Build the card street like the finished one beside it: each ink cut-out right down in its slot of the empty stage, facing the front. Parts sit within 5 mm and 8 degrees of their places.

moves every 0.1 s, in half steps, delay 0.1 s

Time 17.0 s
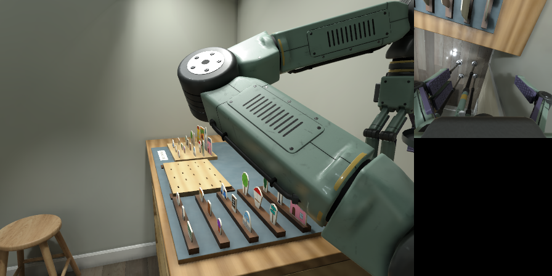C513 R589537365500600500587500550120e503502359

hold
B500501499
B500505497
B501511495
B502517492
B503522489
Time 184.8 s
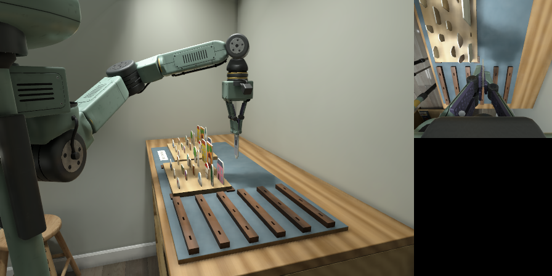C513 R523538453500600500596500526002e437499460

R435490569
R444506561
R462534541
R477560526
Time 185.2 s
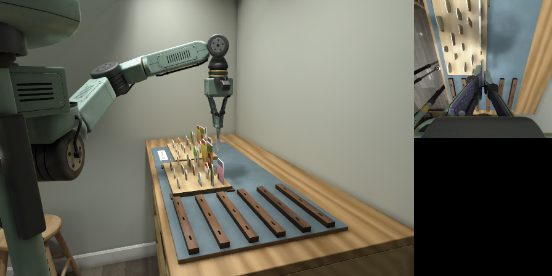C513 R510537467500600500596500526002e424500462

R491574513
R497576505
R500560500
R501544498
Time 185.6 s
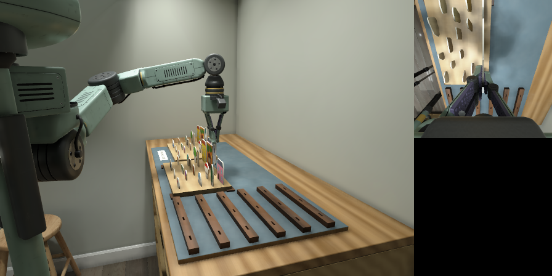C513 R508552469499600500596501526002e419507465

R501526498
R500518500
R500510500
R500506500
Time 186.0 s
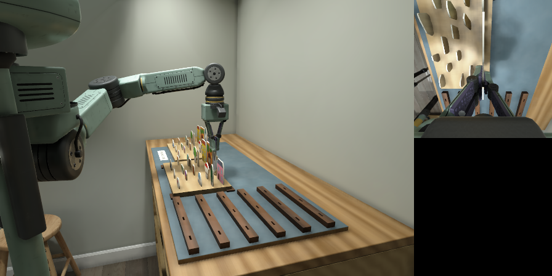C513 R508558469500600500596500526002e419510467

R500504500
hold
R500502500
hold
hold
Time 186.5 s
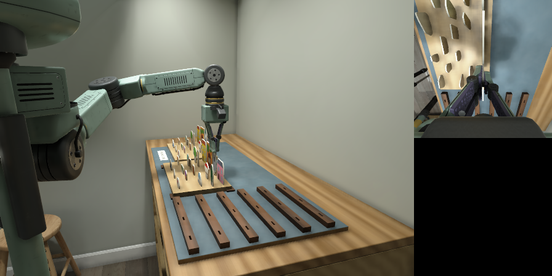C513 R508559469500600500596500526002e418511467

hold
R500502500
R502504501
R502508501
R500512500
R500516500
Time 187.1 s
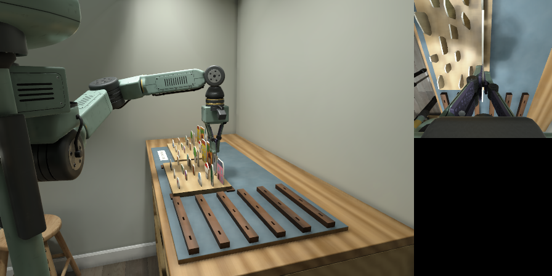C513 R508560469500600500596500526002e419511467

R500516500
R500518500
R500516500
hold
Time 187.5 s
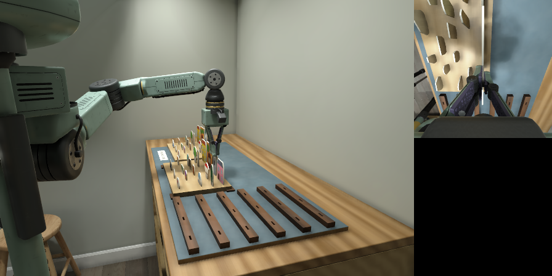C513 R508562469500600500596500526002e418513467

hold
R499506502500500500510
R499502502
hold
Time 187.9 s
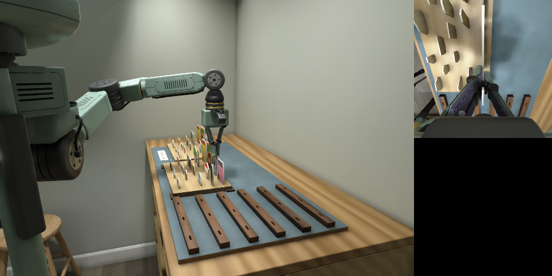C513 R508563469500600500596500526005e418513467

hold
hold
R502498501
R502486501
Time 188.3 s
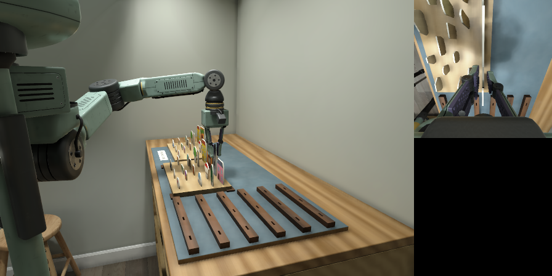C513 R508563469500600500596500526016e418513467

R500468500
R498444499
R499424497500502500540
R496418495503510499540
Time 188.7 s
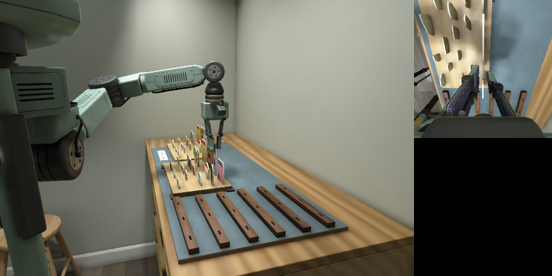C513 R508554469500600500596500526016e419510466

R485422490507522499540
R463438475507528499540
R444456461507528499540
R426474448510526499540
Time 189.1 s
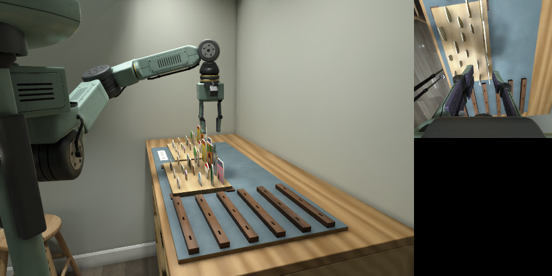C513 R503539465501600504599498511043e416502464

R417486439510528499540
R413492434507528499540
R412494436506528501540
R412496436506528501540
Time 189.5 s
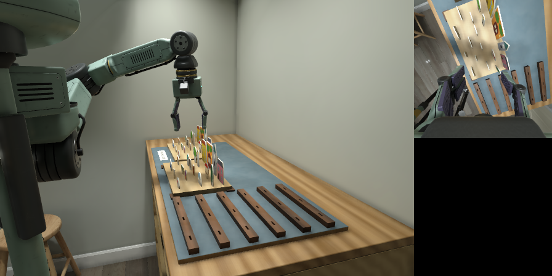C513 R485536453504599511600497491079e400501461

R412496436506528501537
R415494438506528501500e419502470
R420494443507528499500e417494460
R434496450507528499500e434502466
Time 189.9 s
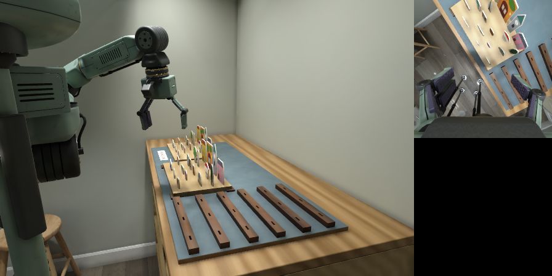C513 R468534440508598516595498470114e384504457

R451498464506528501500e450506475
R470500479506528501500e462500477
R484500487506524501500e476504489
R494500494503516499500e491506495
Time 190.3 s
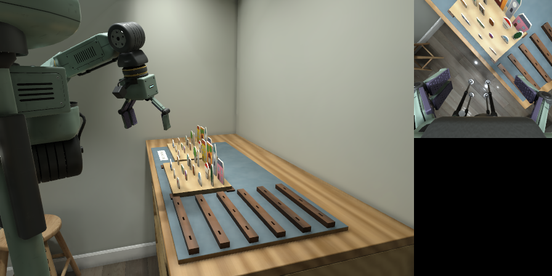C513 R458534433512597521588499452120e372504450

Re496504498
R500500500
hold
hold
